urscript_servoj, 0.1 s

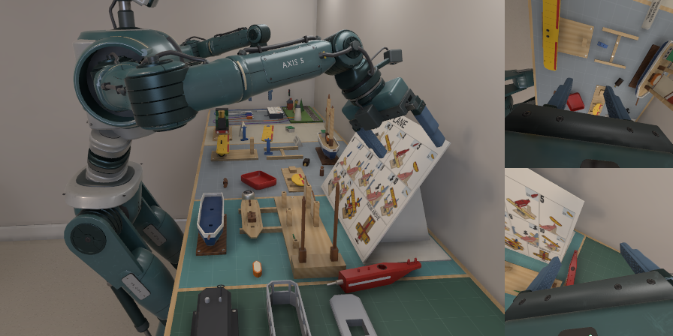R joints 101 70 -93 97 75 -63 -8, 579 -394 278, 63 0 -78, 49 -77 40, 110. L joints 84 76 -71 116 95 -103 129, 379 352 234, 0 0 -100, 100 -2 0, 58. Torso joints 381. Base. Camera 260 -1085 500, 6 94 -34, 100 -7 -2
servoj([1.7703, 1.2151, -1.6229, 1.6919, 1.3177, -1.0967, -0.1451]) # right
rq_move(0) # right
servoj([1.4695, 1.3281, -1.2335, 2.0263, 1.6503, -1.7954, 2.2577]) # left
rq_move(120) # left
set_torso([0.381])
set_base([0.000, 0.000, 0.0000])

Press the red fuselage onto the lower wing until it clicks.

servoj([1.8119, 1.1770, -1.6513, 1.6018, 1.4430, -1.3046, -0.0728]) # right
servoj([1.4672, 1.3286, -1.2348, 2.0271, 1.6482, -1.7922, 2.2575]) # left
set_torso([0.383])
set_base([0.000, 0.000, 0.0001])
